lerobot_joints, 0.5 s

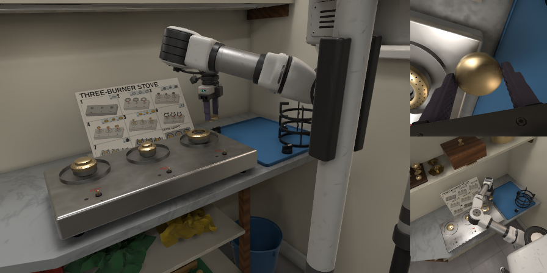R joints -46 106 99 94 75 81 -79, 781 -4 961, 0 0 -100, 55 -83 0, 57. Torso joints 661. Base. Camera -147 518 1269, 83 -44 -35, -48 -87 -6
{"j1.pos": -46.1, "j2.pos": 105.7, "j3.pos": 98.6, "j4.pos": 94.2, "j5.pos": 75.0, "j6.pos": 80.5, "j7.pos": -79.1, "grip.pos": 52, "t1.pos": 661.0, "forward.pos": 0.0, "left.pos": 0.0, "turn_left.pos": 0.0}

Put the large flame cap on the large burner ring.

{"j1.pos": -60.8, "j2.pos": 107.1, "j3.pos": 93.3, "j4.pos": 104.7, "j5.pos": 74.1, "j6.pos": 82.9, "j7.pos": -53.7, "grip.pos": 43, "t1.pos": 661.0, "forward.pos": -0.1, "left.pos": -0.1, "turn_left.pos": 0.0}
